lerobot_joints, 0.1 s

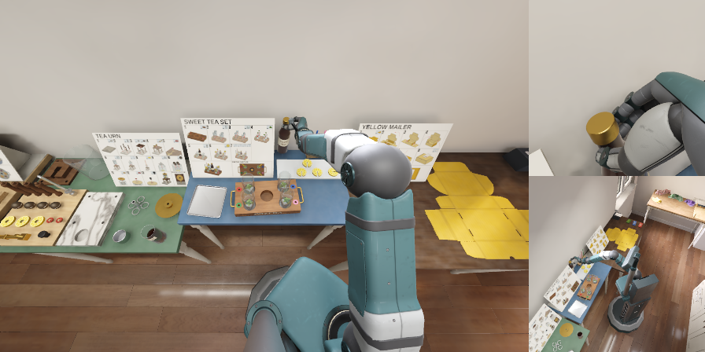R joints -49 46 89 -22 71, 528 602 225, -1 86 -50, 100 1 0, 22, tips 13 27 124, 21 64 125, 4 65 126. Torso joints 674. Base. Head 44 57. Camera -9 223 792, 38 38 -84, 70 -71 0
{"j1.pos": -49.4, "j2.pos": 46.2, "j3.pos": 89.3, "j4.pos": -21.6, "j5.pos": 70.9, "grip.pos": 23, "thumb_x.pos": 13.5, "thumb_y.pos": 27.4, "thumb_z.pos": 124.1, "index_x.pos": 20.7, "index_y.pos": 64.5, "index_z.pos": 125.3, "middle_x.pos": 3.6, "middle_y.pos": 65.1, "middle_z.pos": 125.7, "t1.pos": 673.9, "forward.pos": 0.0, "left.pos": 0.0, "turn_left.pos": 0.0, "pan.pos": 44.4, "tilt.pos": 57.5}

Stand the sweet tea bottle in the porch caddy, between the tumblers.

{"j1.pos": -49.3, "j2.pos": 39.7, "j3.pos": 89.4, "j4.pos": -15.4, "j5.pos": 70.9, "grip.pos": 8, "thumb_x.pos": 17.6, "thumb_y.pos": 46.4, "thumb_z.pos": 118.2, "index_x.pos": 20.3, "index_y.pos": 52.5, "index_z.pos": 121.4, "middle_x.pos": 4.1, "middle_y.pos": 57.0, "middle_z.pos": 123.0, "t1.pos": 674.2, "forward.pos": 0.0, "left.pos": 0.0, "turn_left.pos": 0.0, "pan.pos": 44.4, "tilt.pos": 57.5}
